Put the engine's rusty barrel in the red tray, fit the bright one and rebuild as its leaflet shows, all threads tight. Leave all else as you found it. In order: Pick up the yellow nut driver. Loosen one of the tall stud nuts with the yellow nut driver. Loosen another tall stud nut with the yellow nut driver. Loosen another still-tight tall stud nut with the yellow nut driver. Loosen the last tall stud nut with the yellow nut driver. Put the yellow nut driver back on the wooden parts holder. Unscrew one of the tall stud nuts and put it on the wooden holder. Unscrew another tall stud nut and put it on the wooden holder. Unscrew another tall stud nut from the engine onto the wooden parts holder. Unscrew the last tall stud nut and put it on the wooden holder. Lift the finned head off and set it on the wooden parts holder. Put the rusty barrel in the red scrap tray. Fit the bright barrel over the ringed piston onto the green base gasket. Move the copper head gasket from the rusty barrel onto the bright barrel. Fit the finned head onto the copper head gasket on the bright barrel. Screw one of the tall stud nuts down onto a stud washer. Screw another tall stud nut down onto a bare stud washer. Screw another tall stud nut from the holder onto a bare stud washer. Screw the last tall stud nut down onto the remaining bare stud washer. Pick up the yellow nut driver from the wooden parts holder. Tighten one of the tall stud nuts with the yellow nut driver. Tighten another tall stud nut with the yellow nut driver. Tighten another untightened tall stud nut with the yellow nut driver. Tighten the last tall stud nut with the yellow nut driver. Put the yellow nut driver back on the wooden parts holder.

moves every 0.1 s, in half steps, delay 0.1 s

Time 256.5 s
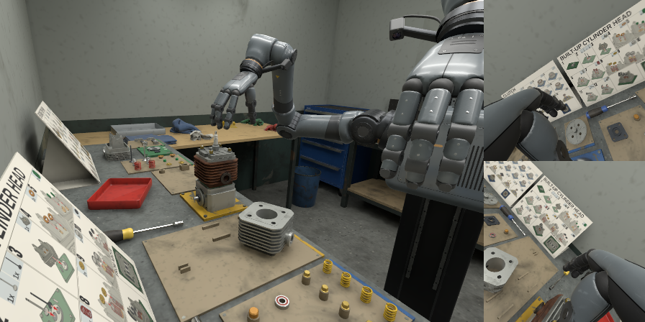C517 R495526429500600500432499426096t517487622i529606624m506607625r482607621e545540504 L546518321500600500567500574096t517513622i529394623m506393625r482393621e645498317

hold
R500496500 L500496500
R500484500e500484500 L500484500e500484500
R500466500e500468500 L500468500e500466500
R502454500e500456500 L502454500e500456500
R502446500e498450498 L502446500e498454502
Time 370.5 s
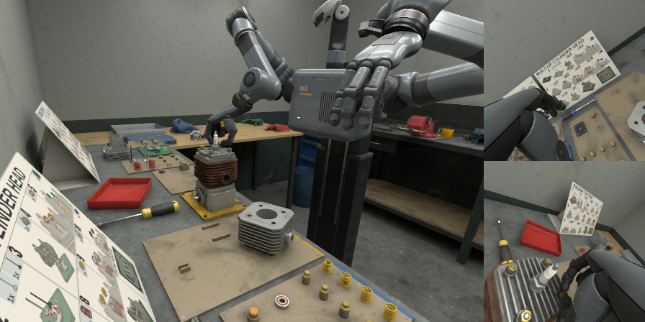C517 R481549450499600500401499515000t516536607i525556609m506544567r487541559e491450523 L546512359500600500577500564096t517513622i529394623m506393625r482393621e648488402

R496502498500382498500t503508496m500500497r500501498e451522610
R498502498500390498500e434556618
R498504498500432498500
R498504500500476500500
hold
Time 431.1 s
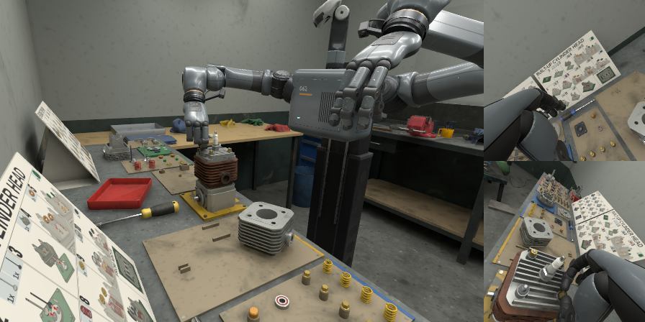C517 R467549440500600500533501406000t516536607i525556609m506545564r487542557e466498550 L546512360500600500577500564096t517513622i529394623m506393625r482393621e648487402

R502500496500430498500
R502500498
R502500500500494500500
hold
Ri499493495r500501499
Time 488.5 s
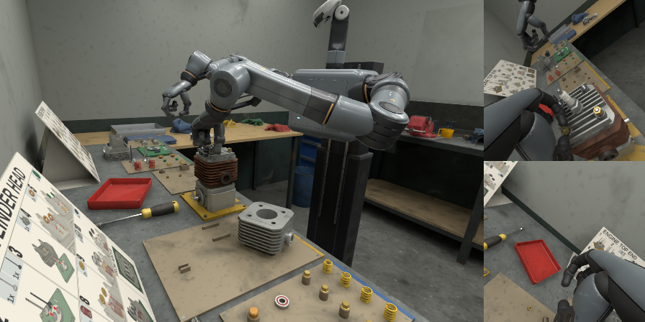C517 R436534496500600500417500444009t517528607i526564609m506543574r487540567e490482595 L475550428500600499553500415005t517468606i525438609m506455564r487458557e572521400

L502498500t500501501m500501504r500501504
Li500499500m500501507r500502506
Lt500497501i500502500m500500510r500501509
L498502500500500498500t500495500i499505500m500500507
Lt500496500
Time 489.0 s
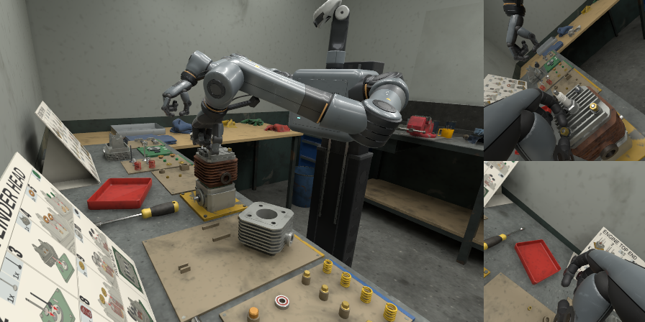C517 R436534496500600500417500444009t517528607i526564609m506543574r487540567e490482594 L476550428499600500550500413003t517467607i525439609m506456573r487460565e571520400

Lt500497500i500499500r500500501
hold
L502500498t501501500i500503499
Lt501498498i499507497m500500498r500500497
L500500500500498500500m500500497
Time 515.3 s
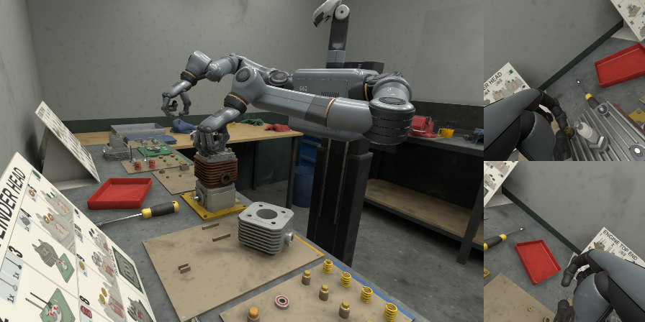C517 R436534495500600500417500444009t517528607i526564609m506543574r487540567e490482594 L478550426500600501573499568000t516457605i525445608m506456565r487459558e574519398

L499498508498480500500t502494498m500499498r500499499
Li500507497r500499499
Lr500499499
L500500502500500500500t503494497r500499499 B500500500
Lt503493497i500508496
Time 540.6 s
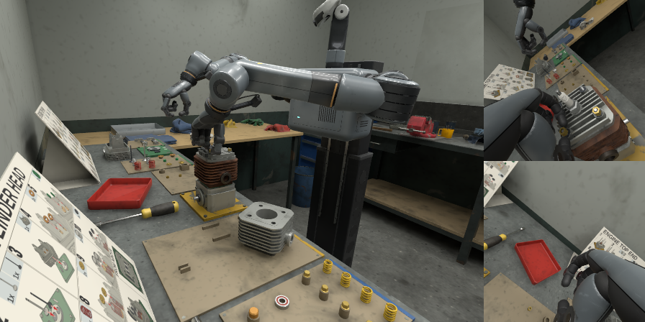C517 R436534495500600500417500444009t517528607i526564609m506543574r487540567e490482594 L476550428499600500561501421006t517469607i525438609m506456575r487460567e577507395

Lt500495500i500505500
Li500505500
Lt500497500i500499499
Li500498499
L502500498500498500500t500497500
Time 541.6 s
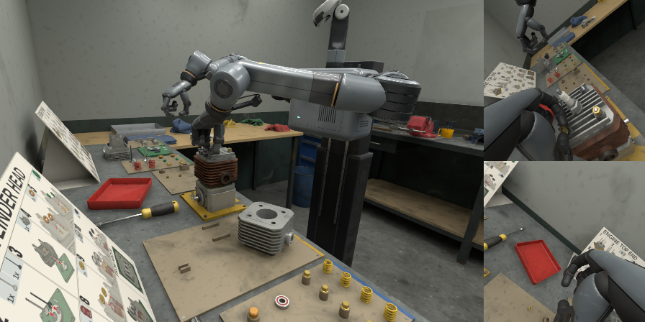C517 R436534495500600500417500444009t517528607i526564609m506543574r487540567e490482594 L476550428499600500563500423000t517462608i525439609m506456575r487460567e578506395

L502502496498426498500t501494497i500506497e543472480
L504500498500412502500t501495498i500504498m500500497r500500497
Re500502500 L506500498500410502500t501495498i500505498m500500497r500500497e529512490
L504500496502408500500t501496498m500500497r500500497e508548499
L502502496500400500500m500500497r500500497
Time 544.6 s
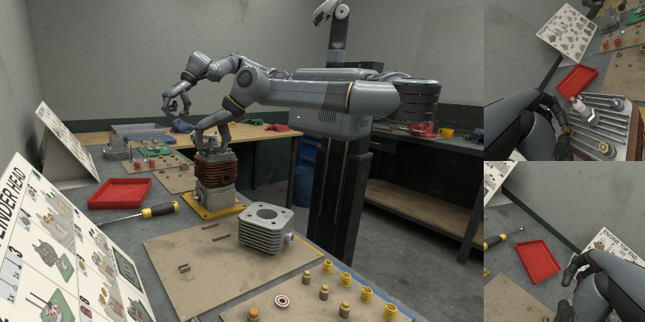C517 R436534495500600500417500444009t517528607i526564609m506543574r487540567e490482594 L477550427500600499600500491000t517464607i525440609m506456574r487459566e585507392

Lt500501500i500499499
Lt501500499i500503499
L500500500500498500500t501498498i500506498m500500497r500500497
Lt500496498i499507497
L500500500500496500500t500498499m500500497r500500497
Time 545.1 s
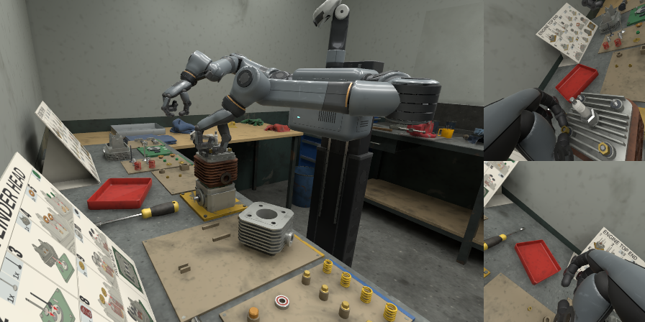C517 R436534495500600500417500444009t517528607i526564609m506543574r487540567e490482594 L476550427500600500600500492000t518463607i525441609m506456573r487459565e585507392

L502500500500492500500i500504498m500500497r500500497
L504500500500460500500t501497499i500504499m500500497r500500497e494512502
L506500500500418500500t501496498i500505498m500500497r500500497
L506500500500390500500t501495498m500500497r500500497
L506500500498384500500i499506497m500500497
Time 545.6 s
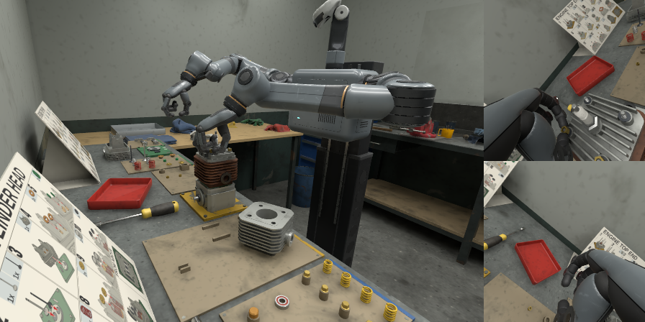C517 R436534495500600500417500444009t517528607i526564609m506543574r487540567e490482594 L477550427501600500594499534000t517463606i525442608m506456568r487459560e580509394

L504500500498416500500m500500497r500499497
L502498500498464500500m500500497
Lt502495498m500499498
L502496498t502496499i500504499m500499498r500499499
L500494500t502498500i500502500m500499499
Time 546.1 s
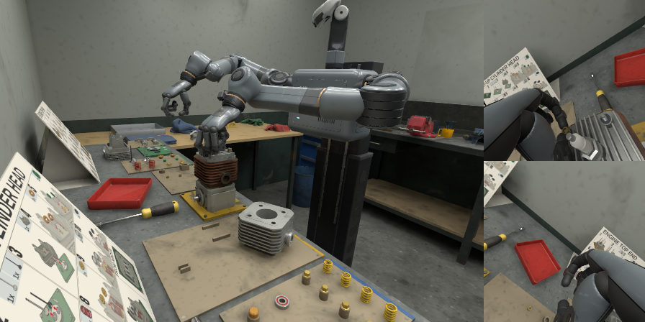C517 R436534495500600500417500444009t517528607i526564609m506543574r487540567e490482594 L478550427500600500567500574000t517463606i525443608m506455564r487458557e573510397

L498494502500500500500m500500501r500500501
R498502504 Lt501498499
Lt501497498i500503498r500500501
R500500502 Lt501496498r500499500
Li500504497m500500499r500499499
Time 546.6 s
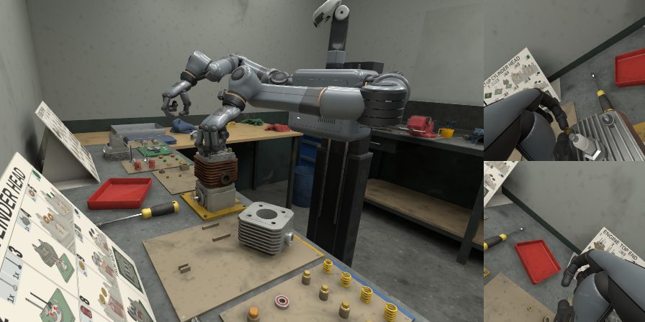C517 R436534495500600500417500444009t517528607i526564609m506543574r487540567e490482594 L478549427501600500567500574000t517462607i525444609m506455565r487458558e573510397

Li500504498
L498500502500504500500t501498499i500502499
L498504502500508500500t500501500i500499500m500500501r500501501
L498504502500542500500e527496486
R500500500 L496504502500586500500t500502500i500498500
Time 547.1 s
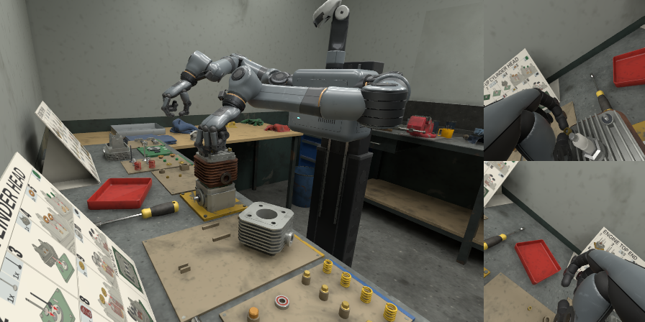C517 R436534496500600500417500444009t517528607i526564609m506543574r487540567e491482594 L478550427500600500572500570000t516463607i525443609m506455564r486458557e575510396

L496502500500610500500t501502500i500498500
R502500498 L498500498500614500500t501504500i500496500e548484480
L498498498502584502500t501506501i501496500m500501504r500501504e529474488
L498496498502536502500i500496500m500501507r500501505
Li500499500m500501507r500501506
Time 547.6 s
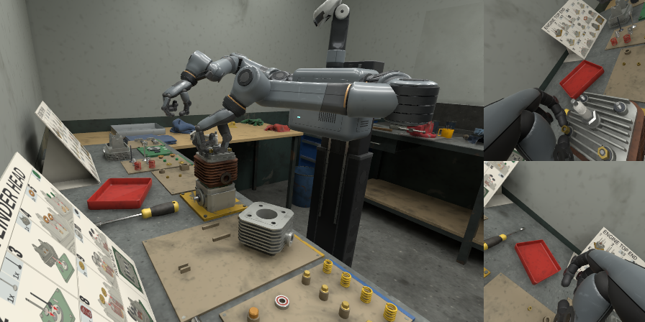C517 R436534495500600500417500444009t517528607i526564609m506543574r487540567e490482594 L476550427500600499600500492005t517468607i525438609m506456567r487459560e585506392

R500498500 L502500500500500500500t500501500m500500505r500501505
Li500501500m500500503
L500500500500522500500m500500502r500500502
L498500502500554500500
L496500502502574500500
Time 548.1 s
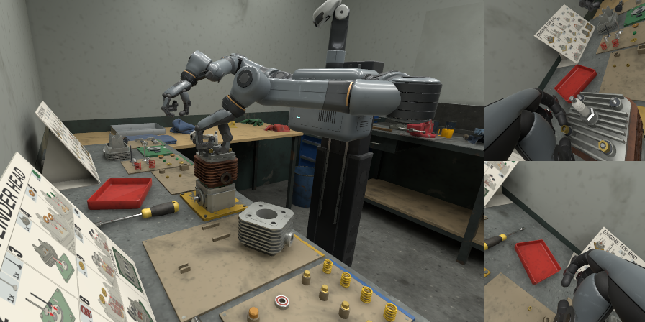C517 R436534495500600500417500444009t517528607i526564609m506543574r487540567e490482594 L477550427500600499598500479007t517470608i525437609m506457574r487460566e585506392

L496500502502580500500
L496498502500560502500
L498498502500528502500
hold
hold
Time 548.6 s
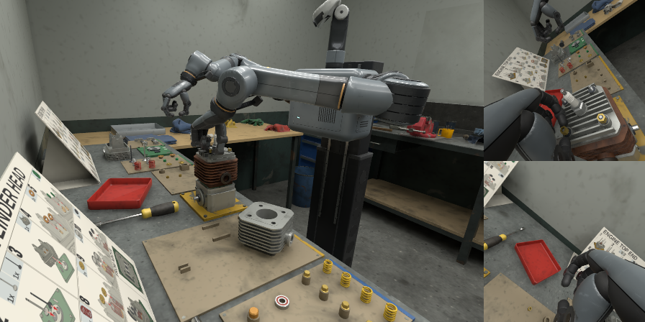C517 R436534495500600500417500444009t517528607i526564609m506543574r487540567e490482594 L476550428499600500577500436007t517470608i525437609m506457574r487460566e581507393

hold
Lt500496500i500505500
hold
Lt500496500i500505500
L502500500500498498500t500497500i500499499
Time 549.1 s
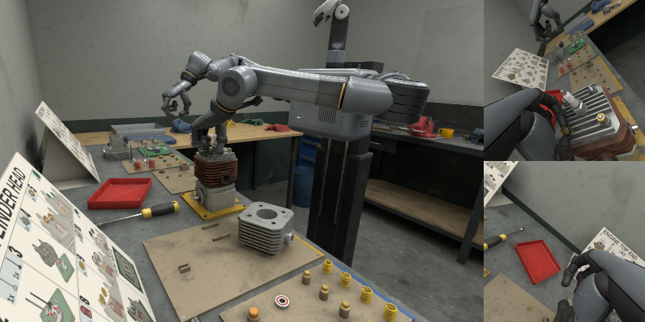C517 R436534495500600500417500444009t517528607i526564609m506543574r487540567e490482594 L476550428499600500577500436002t517467608i525440609m506457574r487460566e581507393

hold
Lt500497500
Lt500497500
L500500500500498500500t500497500
L500500500500496500500t500496500
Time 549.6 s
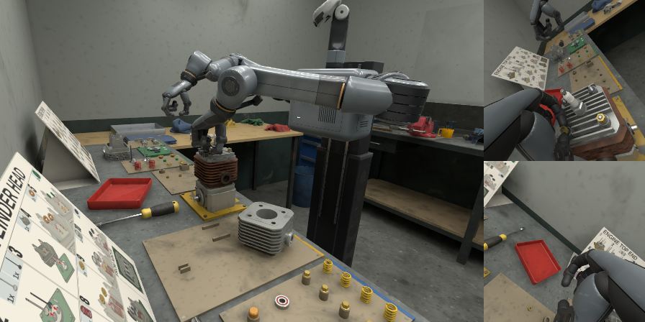C517 R436534495500600500417500444009t517528607i526564609m506543574r487540567e490482594 L476550428500600500577500436000t517463608i525439609m506457574r487460566e581507393

L500498500500490502500t500501500
R500500500 L502500498500458500500t500499498i500503499
L504502498500424500500t501497497i500505498m500500497r500500497e527496490
L506500498498406500500t501495497e520514494
L506500498500402500500i500505498m500500497r500500497
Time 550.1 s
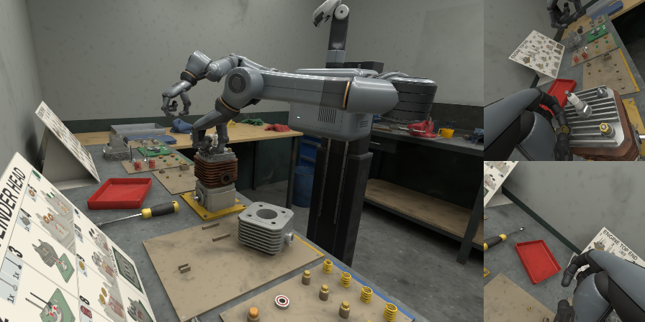C517 R436534495500600500417500444009t517528607i526564609m506543574r487540567e490481594 L476550427501600499596499472000t518462606i525440608m506456573r487459565e585508392

L504500498500400502500m500500497r500500497
L504500498500400502500i500506497m500500497r500500497
L504500500500400500500t501496498m500500497r500500497e446506523
L504500504500404500500i500504498m500500497r500500497e436488527
L500498504498438500500t501496499i500503499m500500497
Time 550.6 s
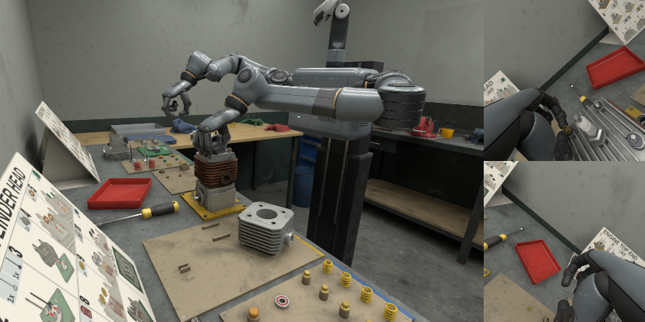C517 R436534495500600500417500444009t517528607i526564609m506543574r487540567e490482594 L478550427500600501580499560000t517460606i525443607m506456568r487459560e575509396

L498496504498476498500m500500497r500499498
R500500502 L498496504500496498500i500503499r500499498
L498496502t502495498i500504499m500499498
L498494502r500499499
L498494504
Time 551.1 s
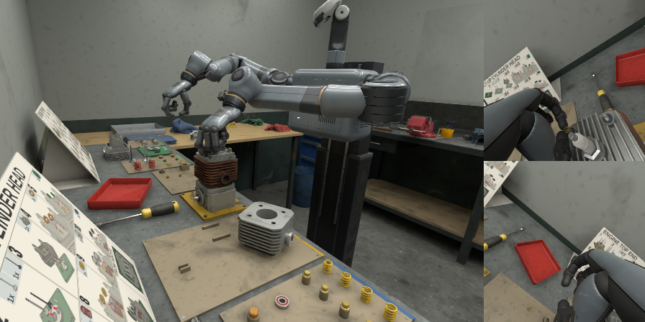C517 R436534495500600500417500444009t517528607i526564609m506543574r487540567e490482594 L478550427500600500567500575000t517459606i525444607m506456564r487458557e573508397

L498494504t502495498i500504498
Li500505498r500499500
hold
Lt502496499
hold
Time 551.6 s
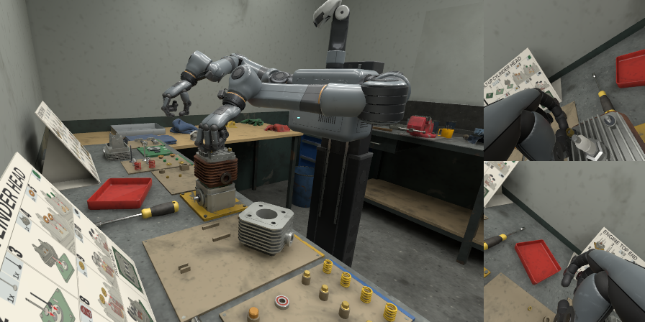C517 R436534495500600500417500444009t517528607i526564609m506543574r487540567e490482594 L478548426500600499567500575000t517456605i525445608m506455564r486457557e573508397

L499504506
L499506506t501497499i499505497
L499510506
R498500500 L498510504
L500510504
hold
R500500500
hold
L500500500500500500500
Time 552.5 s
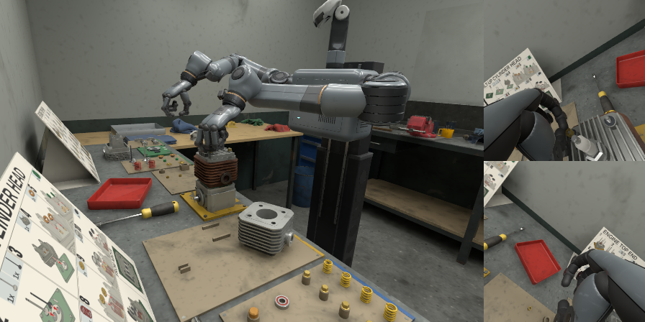C517 R436534495500600500417500444009t517528607i526564609m506543574r487540567e490482594 L478549426500600500567500575000t516455605i525445607m506455564r486457557e573508397

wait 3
L500500500500500500500
hold
hold
Lt502497499
hold
L500502502500502500500t502499500i500503499
L500508504500508498500t501506501i500498500m500501504r500502504
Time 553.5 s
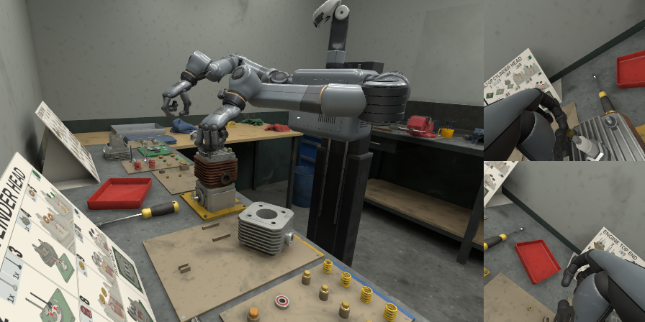C517 R436534495500600500417500444009t517528607i526564609m506543574r487540567e490482594 L478549426500600499566501575000t517455605i525446608m506455564r486457557e573508397

L499510506500534498500t501513502i501493501m500500506r500500506
L496510504502578498500t500515503i501491502m500502508r500502508
L496504502502608498500t501514503i501492501m500500507r500502507
L498498498500614500500t500507501i500497500m500500505e556486477
L498496498500592504500t500501500e531476487
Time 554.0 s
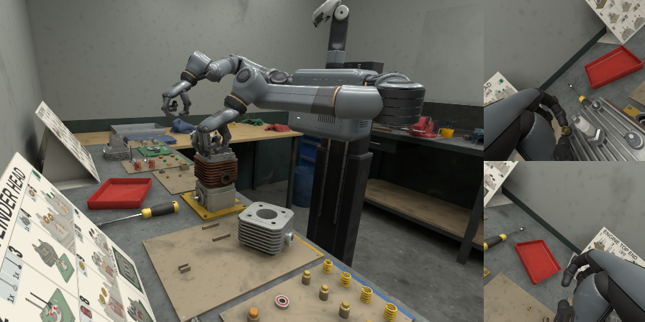C517 R436534495500600500417500444009t517528607i526564609m506543574r487540567e490482594 L477550427502600499597498523008t517471608i525436609m506457573r487460566e584508392

L496496498500548504500t500500499
Lt501497499i500503499m500500499r500500499
L500502500t500499500i500501500m500500501r500499500
Lt500498500i500501500m500499500r500500499
Lt500497501i500503501m500500501r500500501
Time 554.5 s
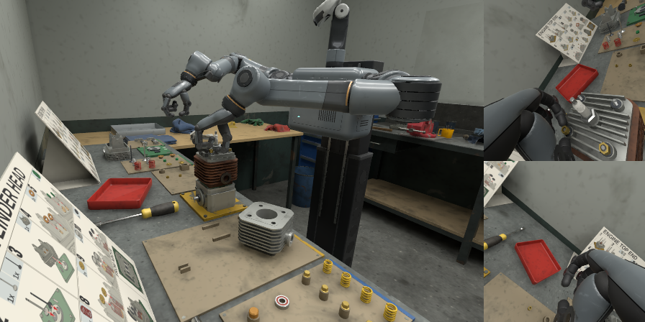C517 R436534496500600500417500444009t517528607i526564609m506543574r487540567e490481594 L476550427500600499600500491007t517470607i525438608m506456575r487460567e586506391

L500500500i500504500
Lt500497500i500502500
Lt500497500i500499500
Lt500497500r500500499
Lt500497500
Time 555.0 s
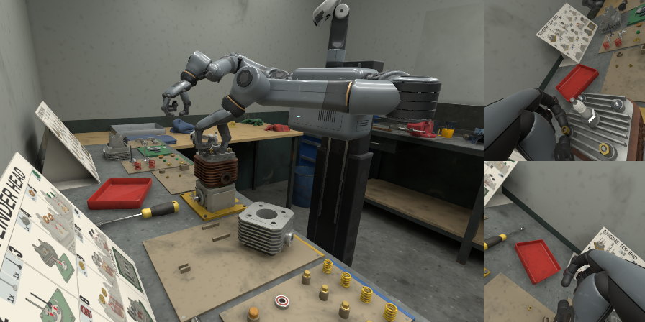C517 R436534495500600500417500444009t517528607i526564609m506543574r487540567e490481594 L476550427500600499600500491002t517466608i525439609m506456575r487460567e585506392

L502500500500498500500t500496500
hold
L500500500500498500500t500496500
L500500500500496500500t500501500i500501500
L500500500500474500500t500499498i500503498m500500499e496514502
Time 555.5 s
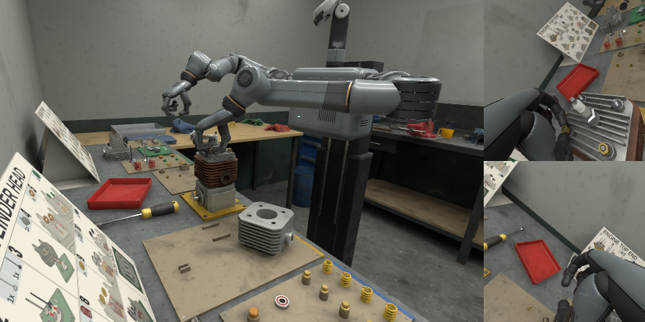C517 R436534495500600500417500444009t517528607i526564609m506543574r487540567e490481594 L477550427500600499600500493000t517462608i525438609m506456575r487460566e586506392

L502502500500432498500t501498498i500504498m500500497r500500497
L504502500500400498500
L504500502500386500500m500500497r500500497
L504498504498400502500t501497498i500504498m500500497r500500497
L502496502498444502500t501496498m500500497r500500497
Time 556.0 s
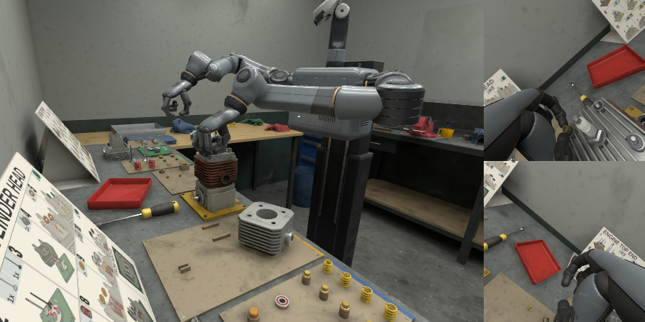C517 R436534495500600500417500444009t517528607i526564609m506543574r487540567e490481594 L478550427501600501577499563000t517462607i525441608m506456572r487460563e575510396

Lt502495498i500503499m500500497r500500497
L498496500t502495498i500503499m500500497r500500497
L498494502m500500497
L498494502t501495498i499504499m500500497r500499498
L496494504m500500497
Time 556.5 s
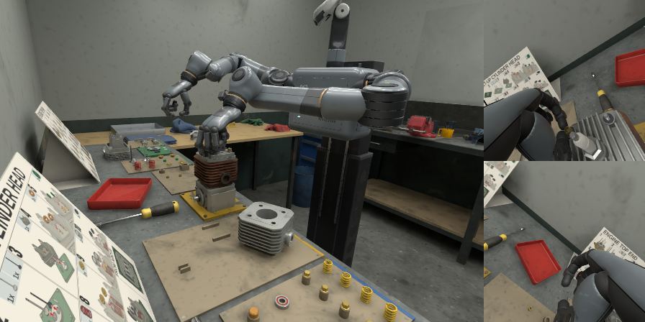C517 R436534495500600500417500444009t517528607i526564609m506543574r487540567e490481594 L478550427500600500567500575000t517459606i525444607m506456567r487460559e573510397

Lr500499499
Lt502495498i500505498m500499498r500499499
Lr500499499
Lr500499499
L498498504i500505497r500499499
L498500504
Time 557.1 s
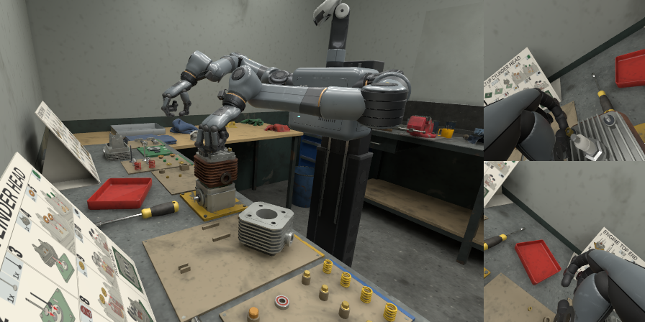C517 R436534495500600500417500444009t517528607i526564609m506543574r487540567e490481594 L478549426500600500567500575000t517456605i525445608m506455563r486457556e573510397

L498502504t502496499
L498504504
L500504506
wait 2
L500500502500500500500
hold
Li500505498
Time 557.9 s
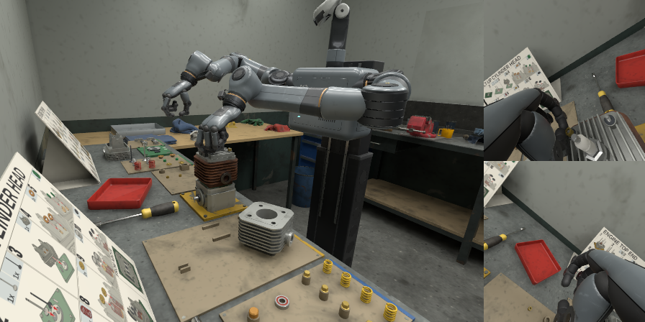C517 R436534495500600500417500444009t517528607i526564609m506543574r487540567e490481594 L478549426499600500566500575000t517454605i525445608m506455563r486457556e573510397

hold
L500500500500500500500
Lt502497499i500506498
L500500502
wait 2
L500504506500506498500t502498498i500504497m500500501r500500501
L499506508500518498500t501505500i500499499m500501504r500501504
L497506506500556498500t500513502i500493500m500500506r500502508
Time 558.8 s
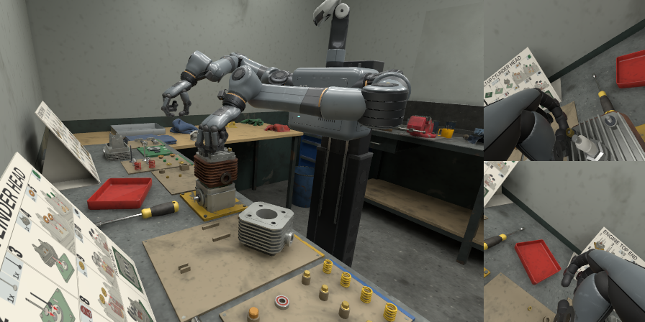C517 R436534495500600500417500444009t517528607i526564609m506543574r487540567e490481594 L478549426500600500568500573000t516455605i525446608m506455564r486457557e574510397

L497504506500596498500t500516503i501490501m500502508r500500507
L498502504500614500500t501515503m500501507r500500506e562488473
L496498498500610502500t501507501m500500505r500501504e547472480
L496496496500572504500t500502500
Lt500499500i500500501
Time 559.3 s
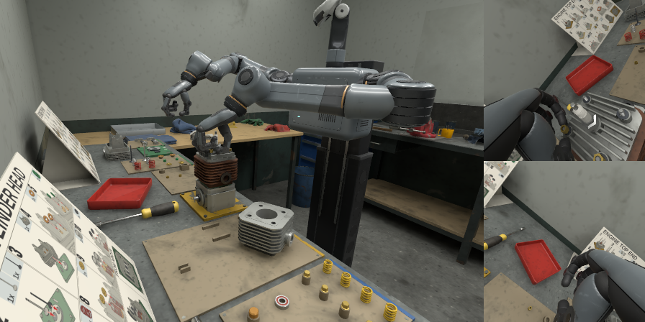C517 R436534495500600500417500444009t517528607i526564609m506543574r487540567e490481594 L477550427501600499600499497009t517472608i525436609m506457574r487459567e585507392

Lt500498500i500501500
L500498500500500500500
hold
Li500502500
Lt500497500i499505500
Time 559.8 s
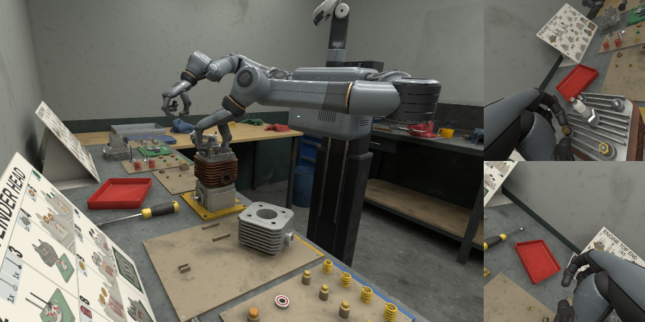C517 R436534495500600500417500444009t517528607i526564609m506543574r487540567e490481594 L477550427500600499600500491007t517470608i525437609m506456575r487460567e586507392

hold
L500500502t500496500i500501500
Li500499500
Lt500497500
Lt500497500
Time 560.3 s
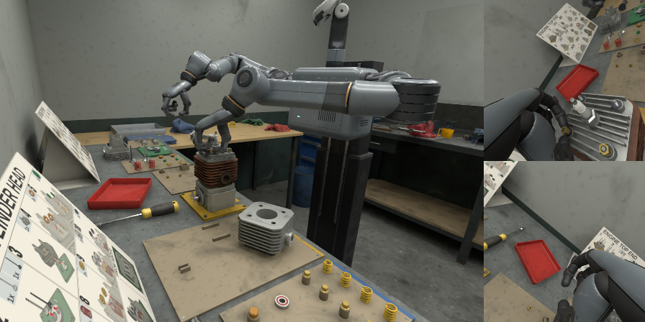C517 R436534495500600500417500444009t517528607i526564609m506543574r487540567e490481594 L476550427500600499600500491001t517466608i525439609m506456575r487460567e585507392

L500500500500498500500t500496500
Lt500496500
L500500500500496500500t500496500
L502500500500492500500t501500499i500502499r500500499
L502502500500468500500t501498498i500504498m500500498r500500497
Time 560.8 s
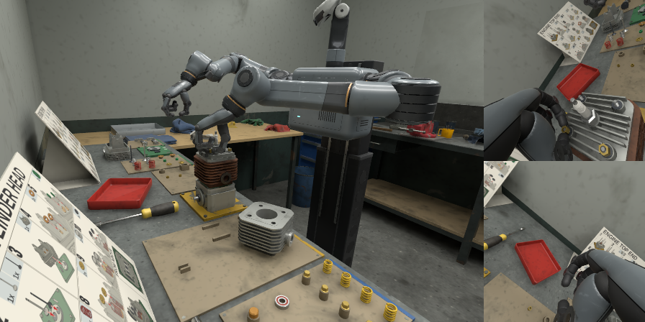C517 R436534495500600500417500444009t517528607i526564609m506543574r487540567e490481594 L477550427500600499600500494000t517462609i525439609m506456575r487460567e585507392

L502502500500438500500t501499498m500500497
L504500500500424500500t500498498m500500497r500500497e471500510
L504500500500422500500t501497498i500504498m500500497r500500497
L502500502500422500500t501496498i500505498m500500497r500500497
L502500502500424500500t501496499m500500497r500500497
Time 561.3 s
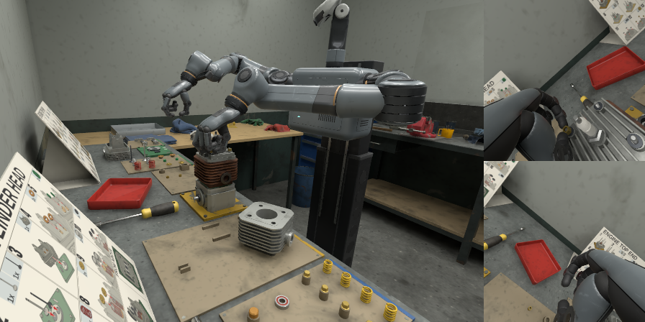C517 R436534495500600500417500444009t517528607i526564609m506543574r487540567e490481594 L478550427500600500582500558000t517461606i525443607m506456570r487460562e578508395

L500498502498450500500t501496499i500503499m500500497r500500497
L500498504498482498500t501496498i500503498m500500497
L498498502m500500497r500499497
L498496502t502495498i500504499m500500497
L498494502
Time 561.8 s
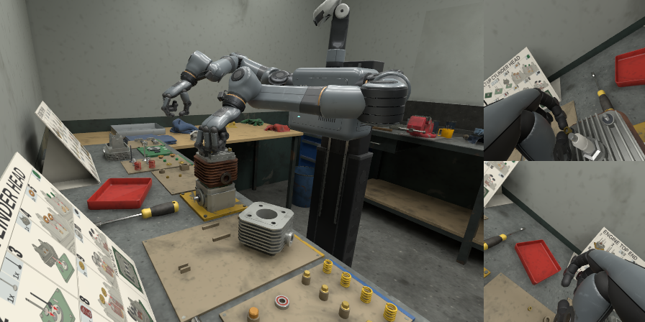C517 R436534495500600500417500444009t517528607i526564609m506543574r487540567e490481594 L478550427500600500567500575000t517460606i525444607m506456566r487459558e573509397

L498494502m500499498r500499499
Lt502495498i500505498
Lr500499499
L498496504t502495498
Lt502495498i500505497
hold
L498502504500504500500t502499499i500503498m500501502r500500502
